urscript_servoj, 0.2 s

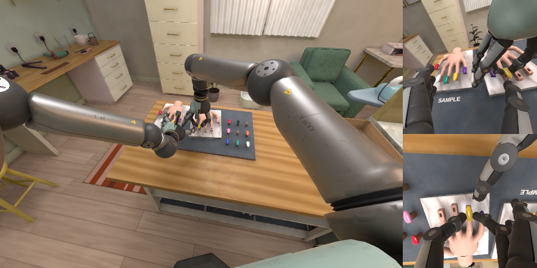R joints 101 3 -123 43 -72 32 58, 700 -116 900, 2 5 -100, 27 96 5, 10, tips 0 -15 144, 23 82 144, 0 12 146, -23 78 146. L joints 105 12 -132 104 -21 -56 -141, 684 -19 930, 89 -24 -40, -37 -88 -29, 126, tips 0 76 145, 23 -74 147, 0 -74 147, -23 -74 147. Torso joints 685. Camera 136 -15 1414, 69 -14 -71, -19 -98 0
servoj([1.7599, 0.0551, -2.1444, 0.7514, -1.2571, 0.5572, 1.0108]) # right
rq_move(235) # right
set_thumb([0.000, -0.015, 0.144]) # right
set_index([0.023, 0.082, 0.144]) # right
set_middle([0.000, 0.012, 0.146]) # right
set_ring([-0.023, 0.078, 0.146]) # right
servoj([1.8339, 0.2152, -2.2974, 1.8112, -0.3592, -0.9836, -2.4536]) # left
rq_move(0) # left
set_thumb([0.000, 0.076, 0.145]) # left
set_index([0.023, -0.074, 0.147]) # left
set_middle([0.000, -0.074, 0.147]) # left
set_ring([-0.023, -0.074, 0.147]) # left
set_torso([0.685])

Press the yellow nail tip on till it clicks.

servoj([1.7515, 0.0450, -2.1552, 0.7372, -1.2568, 0.5600, 1.0072]) # right
rq_move(255) # right
set_thumb([0.000, -0.010, 0.143]) # right
set_middle([0.000, 0.005, 0.143]) # right
set_ring([-0.023, 0.078, 0.145]) # right
servoj([1.8108, 0.1709, -2.2832, 1.7144, -0.3607, -0.9332, -2.4606]) # left
set_thumb([0.000, 0.076, 0.144]) # left
